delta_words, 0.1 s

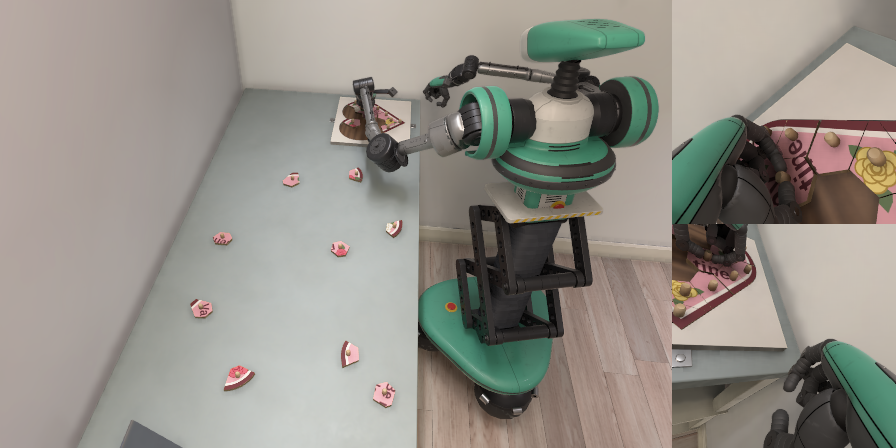R 380 1072 1730, -2 100 4, -70 -4 71, 10, tips 18 29 106, 18 65 108, 7 44 74, -10 40 66, -21 40 59. L 132 1110 1713, 1 100 5, -17 5 -98, 4, tips 18 -33 106, 19 -59 108, 6 -45 66, -10 -42 59, -22 -40 53. Base. Camera 1942, 0 70 71, 100 0 0

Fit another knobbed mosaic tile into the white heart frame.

R right 53 up 1 near 22 tipnear 1 ccw 8 open 1t500500500m500500500r500500500l500500499 L up 11 near 1 tipaway 0 open 7t499506501i499494500m500500501r500500501l500500501 B500500500
